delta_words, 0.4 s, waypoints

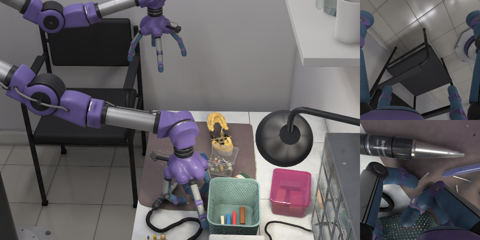R 6 1185 1257, 7 99 -8, 95 -4 32, 16, tips 0 -18 163, -26 0 114, 0 18 163, -146 0 157. L -113 1056 1984, 0 100 0, 16 0 -99, 195, tips 0 110 179, 110 0 179, 0 -110 179, -110 0 179. Camera 1186, -1 57 82, 100 2 0

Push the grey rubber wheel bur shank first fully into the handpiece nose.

R right 1 down 3 tipaway 0 close 1t500500500i500500500m501500500r500500499 L right 0
